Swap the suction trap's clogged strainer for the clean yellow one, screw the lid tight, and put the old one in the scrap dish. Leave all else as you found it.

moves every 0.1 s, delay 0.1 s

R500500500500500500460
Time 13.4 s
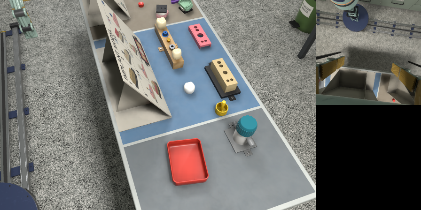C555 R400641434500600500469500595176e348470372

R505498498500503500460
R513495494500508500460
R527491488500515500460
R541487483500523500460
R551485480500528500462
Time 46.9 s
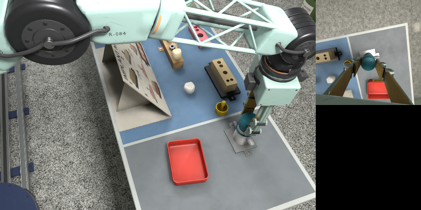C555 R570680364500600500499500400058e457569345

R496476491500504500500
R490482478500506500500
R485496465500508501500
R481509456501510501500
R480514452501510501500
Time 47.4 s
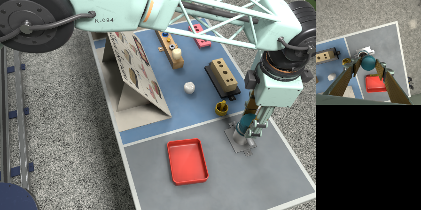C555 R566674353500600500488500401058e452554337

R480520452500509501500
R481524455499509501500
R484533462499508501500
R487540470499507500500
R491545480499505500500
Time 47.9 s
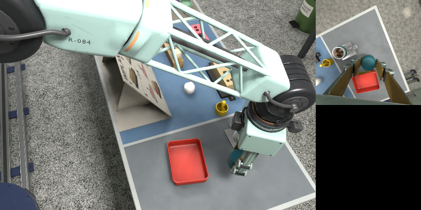C555 R557685332500600501474501404058e451549326

R495542489499503500500
R498532496
R500520500499500499516
R499508501499500499500
hold
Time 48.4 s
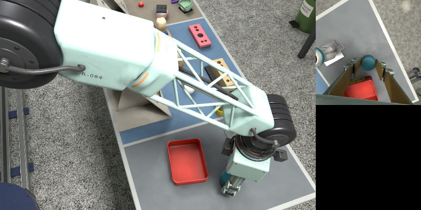C555 R554704326500600501469500405064e455557323

hold
hold
hold
hold
R500492500
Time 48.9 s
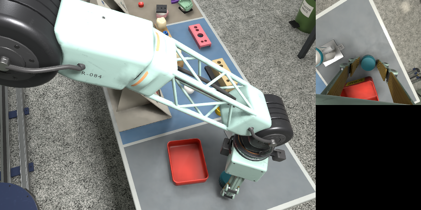C555 R554704326500600500468500405074e454557323

R501481500
R501464500
R501454502500500500462
R504450510
R509453520500501501500
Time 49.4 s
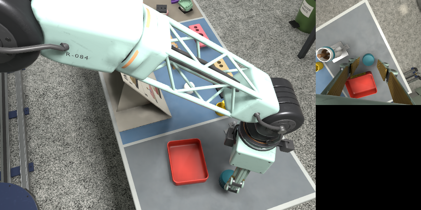C555 R555686327501600500468501405074e450546324

R514463533
R517473541500501501500
R520482547
R521489548500501500500
R521496548500502500500
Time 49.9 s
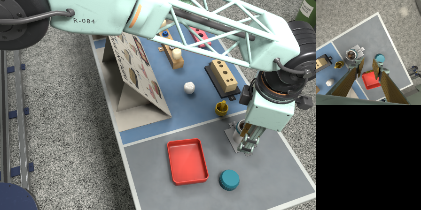C555 R563672346500600500467500406036e451549333

R519504546
R515519535
R510532522
R505531510
R502522503
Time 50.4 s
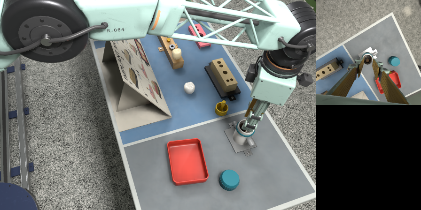C555 R570679363499600499466499406036e456568345

R501509500
hold
hold
R499500499500501500464
hold
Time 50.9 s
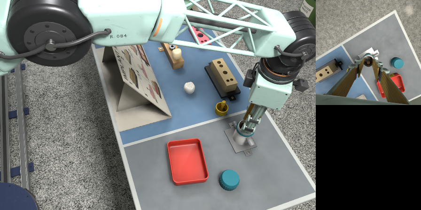C555 R570683364500600500465500406036e457570345

R500501500500500500500
hold
hold
hold
hold
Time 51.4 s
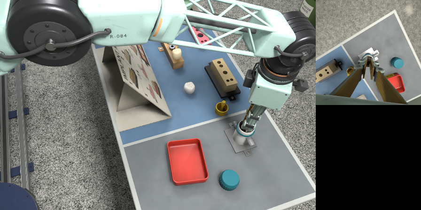C555 R570683364500600500465500406012e457570345

hold
R500492500
R500481500
R500465500500501500500
R499457499
R494461496500502501500
R487476492500504501500
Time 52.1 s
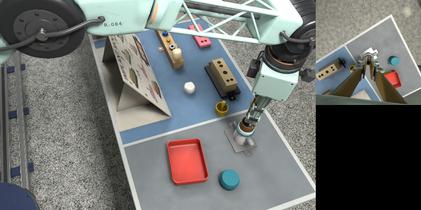C555 R570669363501600500464500407011e454561344

R477497485500506501500
R469512479500507501500
R464521475500507500500
R463523475500507501500
R469526480500506501500
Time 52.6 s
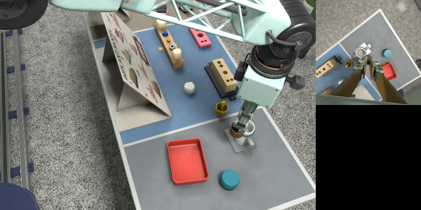C555 R556672354501600500454501411011e446541338

R480531487500505502500
R491530494
R498524498499501501500
R500513500
hold
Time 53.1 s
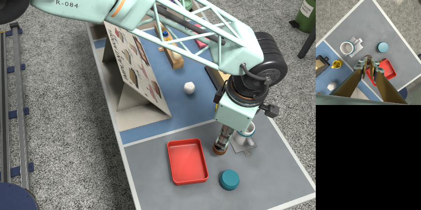C555 R549684349499600500449500414011e447542336

hold
hold
R500508500
R500517500
R500520500
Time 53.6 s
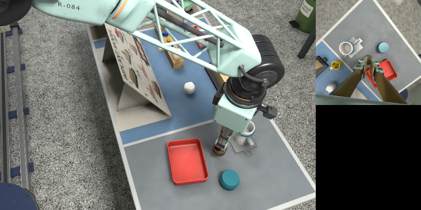C555 R549687349500600500449500414011e448544337

R500516500500500500520
R500508500
hold
hold
hold
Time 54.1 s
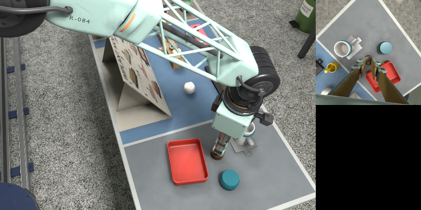C555 R549693349500600500449500414032e449547337

hold
hold
hold
R500492500
R500483500
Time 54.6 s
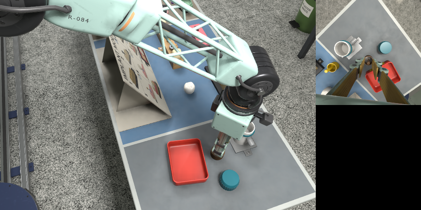C555 R549693349500600500449500414032e449546337

R500469503
R502463509500501500504
R505469523
R507484536500501501500
R510499545500502501500
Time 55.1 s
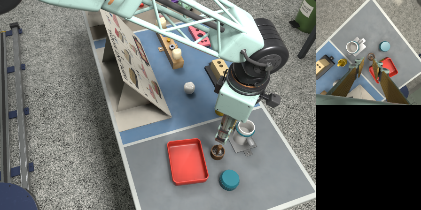C555 R550678357500600500447500415036e446541341

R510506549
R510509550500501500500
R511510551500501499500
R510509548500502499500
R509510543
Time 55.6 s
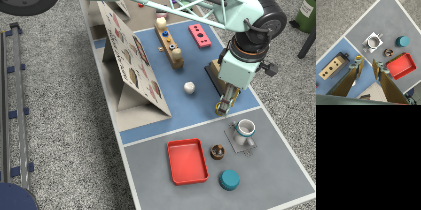C555 R555681380499600499445499416036e448552353

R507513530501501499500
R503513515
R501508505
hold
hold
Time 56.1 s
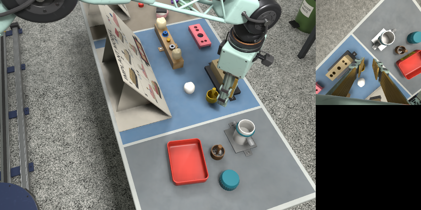C555 R557686391500600499444499417036e450561361

hold
hold
R497501507
R493500515500498500500
R487500527500497500500
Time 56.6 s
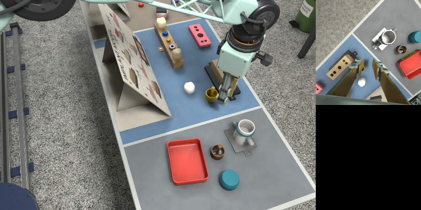C555 R556686393500600500444500417036e450560361

R484500534500496500500
R486500531500496500500
R490499522
R495499509
R498500503
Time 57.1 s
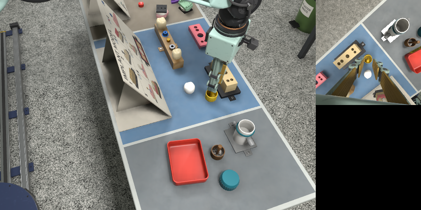C555 R550686406500600500449500414036e446557370

hold
hold
R500506501
R500513501
R500518501
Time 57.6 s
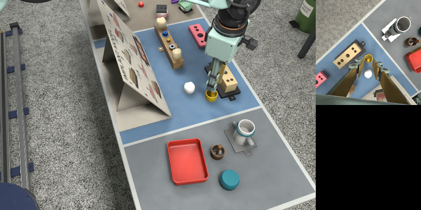C555 R549688407500600500449500414036e446558370

R500516500
R500510500
hold
hold
R500499500500499500464
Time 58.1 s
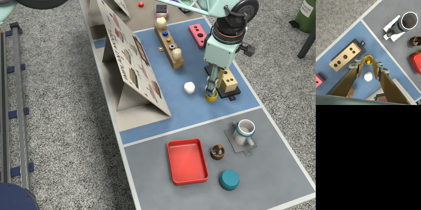C555 R549693407500600500449500414036e447561370

hold
R500500500500500500500
hold
hold
hold
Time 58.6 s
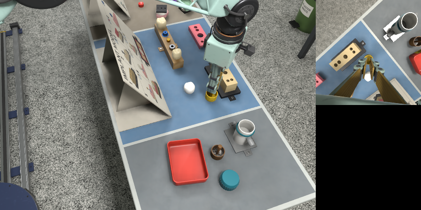C555 R549693407500600500450500414012e447561370

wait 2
R500491499500502500500
R502481497500503500500
R507472485500505500500
R514472471500507500500
R519472460500509501500
R521472456500509501500
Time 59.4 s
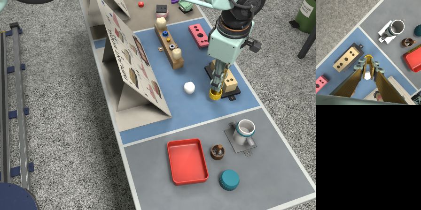C555 R552684401501600500443500417012e447557367

R521473455500509501500
R521473455500509500500
R521473454499509500500
R521476456499509500500
R519487460499508500500
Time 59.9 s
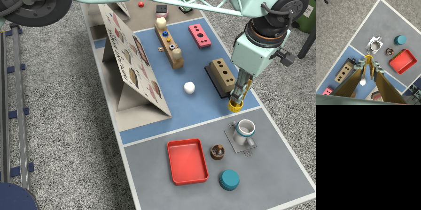C555 R563669378500600501431501428012e451557352

R516499467499507500500
R510513479499505500500
R505519491499503500500
R502514498
hold
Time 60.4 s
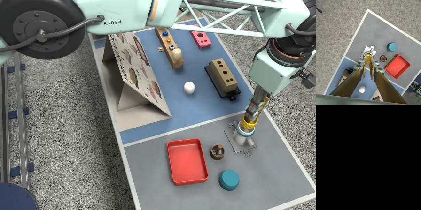C555 R570669364499600501423500436012e456566344

R500500500
hold
R500502500500499500500
R499503500500492500500
R499505501500485500500
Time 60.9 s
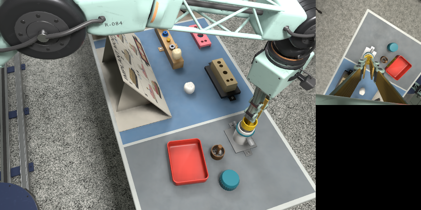C555 R570670364500600500423500436012e456566345

R499505501500482500500
R499505500500481499500
R500504500500480499500
R500504500500480500500
R500506500500480500500
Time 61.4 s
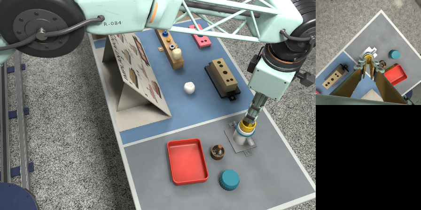C555 R570673364500600500447500415012e455565345

R500509499500481500500
R500512499500482500500
R500516500500484500500
R500517500500488500500
R500514500500491499500
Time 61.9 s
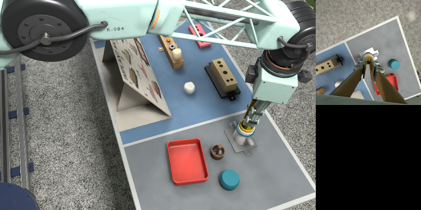C555 R570679364500600500481500402012e457569345

R500511500500494499500
R500507500500497500500
R500503500
hold
hold
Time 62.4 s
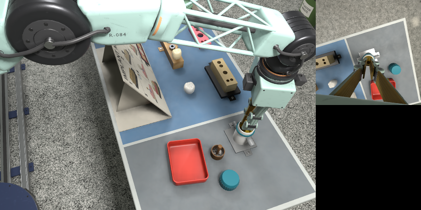C555 R570683364500600500488500401012e457570345

R500501500500499500524
hold
R500501500500500500500
hold
hold
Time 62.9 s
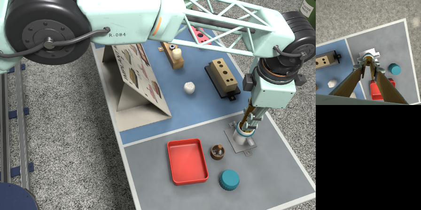C555 R570684364500600500489500401029e457569345

hold
R500496500
R500489499
R498479495500501500540
R495471488500502500540
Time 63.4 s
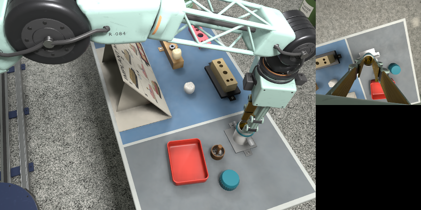C555 R570682364500600500489500401036e457568345

R491474478500503500540
R486489467500504501529
R483506460500504501500
R483516458500504501500
R483520458500504500500
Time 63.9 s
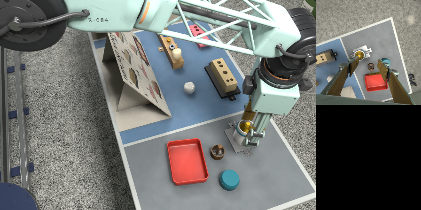C555 R565674351500600500483500401078e452554337

R483522458500504500500
R483524460500503501500
R485526464499503501500
R489527474499503501500
R494522486
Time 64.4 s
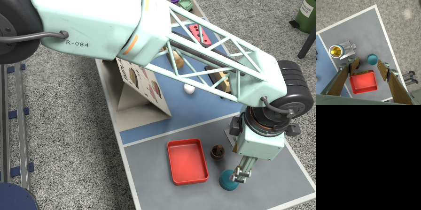C555 R556688328500600501477501403078e451549324

R498514495
R499507500
hold
hold
hold
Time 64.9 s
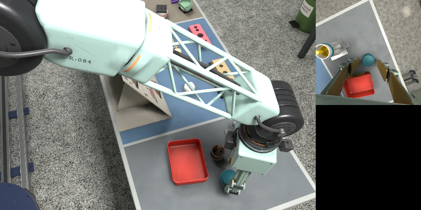C555 R555693326500600500476500403078e452550323

R500505500
R500511501
R500520501
R500524501
R500522500
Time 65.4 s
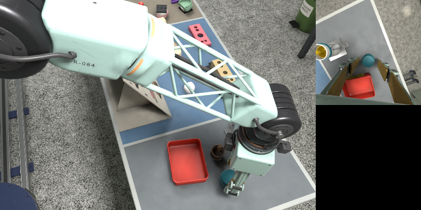C555 R554699326499600500476500403078e454555323

R500515500
R500507500
hold
hold
R500499500500500499460
